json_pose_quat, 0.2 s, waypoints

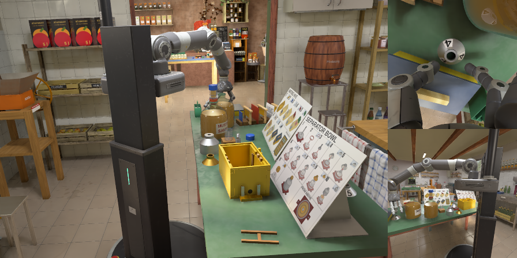R 783 119 92, 0 0 -100, -88 48 0, 50, tips 0 -38 176, 30 125 157, 0 36 178, -30 125 157. Base. Camera -925 -1012 629, 73 60 -32, 62 -78 -4
{"arm": {"position": [0.783, 0.119, 0.092], "rotation": [0.002, -0.509, 0.861, 0.000], "gripper": 0.050, "thumb": [0.000, -0.038, 0.176], "index": [0.030, 0.125, 0.157], "middle": [0.000, 0.036, 0.178], "ring": [-0.030, 0.125, 0.157]}, "base": [0.000, 0.000, 0.000]}

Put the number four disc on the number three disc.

{"arm": {"position": [0.784, 0.117, 0.070], "thumb": [0.000, -0.037, 0.176], "index": [0.030, 0.124, 0.156], "middle": [0.000, 0.035, 0.178]}}
